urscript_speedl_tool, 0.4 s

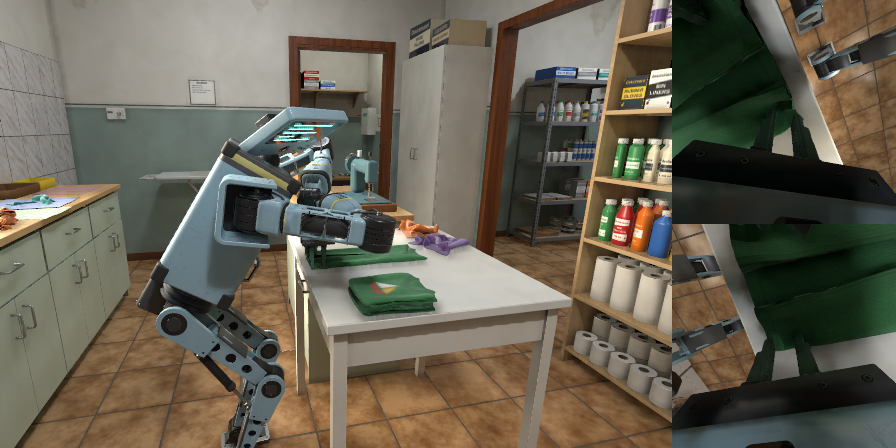R -61 454 1234, -1 100 0, 97 1 24, 28. L -92 454 1366, 1 100 0, -89 1 46, 22. Base. Camera 1291, 0 25 97, 100 -1 0

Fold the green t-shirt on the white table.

speedl(in_tool([-0.002, 0.008, 0.000, -0.02, 0.00, 0.00]), a=5) # right
rq_move(204) # right
speedl(in_tool([-0.004, -0.005, 0.000, 0.00, 0.01, 0.01]), a=5) # left
rq_move(216) # left
set_base([0.000, 0.000, 0.000])
